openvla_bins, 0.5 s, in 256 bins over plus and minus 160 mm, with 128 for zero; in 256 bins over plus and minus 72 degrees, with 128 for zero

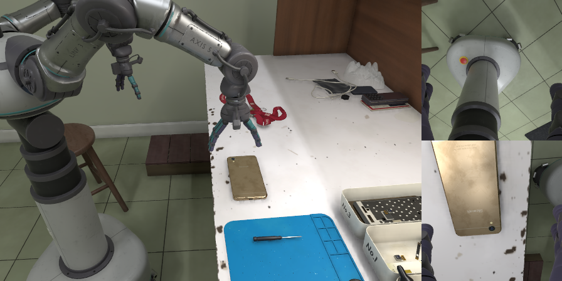R 49 7 648, 2 83 56, -100 5 -3, 83, tips 0 -50 96, 8 49 97, -8 49 97. L -252 -150 965, 3 83 56, 73 36 -57, 83, tips 0 50 96, 8 -49 97, -8 -49 97. Camera 1208, -3 -83 -56

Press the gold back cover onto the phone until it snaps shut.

121 117 123 128 128 128 255 128 128 128 128 128 128 128 128 128 128 128 128 128 128 128 255 128 128 128 128 128 128 128 128 128
